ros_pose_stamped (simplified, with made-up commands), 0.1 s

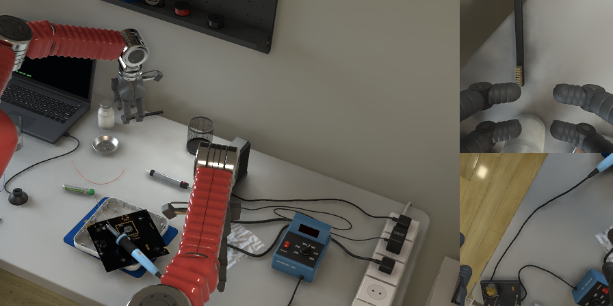R 541 63 236, 0 0 -100, 0 100 0, 126, tips 18 -74 147, 18 74 147, -18 74 147, -18 -74 147. L 410 754 38, -3 12 -99, 25 -96 -12, 25, tips 18 21 131, 18 -20 131, -18 -20 131, -18 20 131. Camera 360 -904 1351, 15 74 -65, 99 -13 9
right_pose: {position: {x: 0.5407, y: 0.0635, z: 0.2357}, orientation: {x: 0.000, y: -1.000, z: 0.000, w: 0.001}}
right_gripper: {position: 0.1261}
right_thumb: {thumb_x: 0.0184, thumb_y: -0.0738, thumb_z: 0.1467}
right_index: {index_x: 0.0184, index_y: 0.0736, index_z: 0.1467}
right_middle: {middle_x: -0.0184, middle_y: 0.0736, middle_z: 0.1467}
right_ring: {ring_x: -0.0184, ring_y: -0.0736, ring_z: 0.1467}
left_pose: {position: {x: 0.4104, y: 0.7545, z: 0.0376}, orientation: {x: -0.990, y: -0.128, z: 0.008, w: 0.060}}
left_gripper: {position: 0.0250}
left_thumb: {thumb_x: 0.0184, thumb_y: 0.0205, thumb_z: 0.1305}
left_index: {index_x: 0.0184, index_y: -0.0204, index_z: 0.1306}
left_middle: {middle_x: -0.0184, middle_y: -0.0204, middle_z: 0.1306}
left_ring: {ring_x: -0.0184, ring_y: 0.0205, ring_z: 0.1306}

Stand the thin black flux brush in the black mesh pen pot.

right_pose: {position: {x: 0.5403, y: 0.0633, z: 0.2359}, orientation: {x: 0.000, y: -1.000, z: 0.000, w: 0.001}}
left_pose: {position: {x: 0.4050, y: 0.7650, z: 0.0345}, orientation: {x: -0.990, y: -0.128, z: 0.007, w: 0.061}}
left_gripper: {position: 0.0248}
left_thumb: {thumb_x: 0.0184, thumb_y: 0.0202, thumb_z: 0.1305}
left_index: {index_x: 0.0184, index_y: -0.0205, index_z: 0.1310}
left_middle: {middle_x: -0.0184, middle_y: -0.0205, middle_z: 0.1310}
left_ring: {ring_x: -0.0184, ring_y: 0.0205, ring_z: 0.1310}
